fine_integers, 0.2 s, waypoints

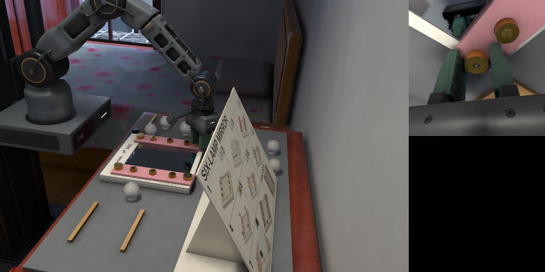R 557 3 53, 0 0 -100, -75 66 0, 29. Base. Camera 716 -966 599, -13 87 -47, 98 18 6
55671,271,5306,12975,-28587,-8,2925,0,0,0

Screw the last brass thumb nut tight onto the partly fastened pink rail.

55640,270,5347,24606,-19445,-89,2925,-8,0,3
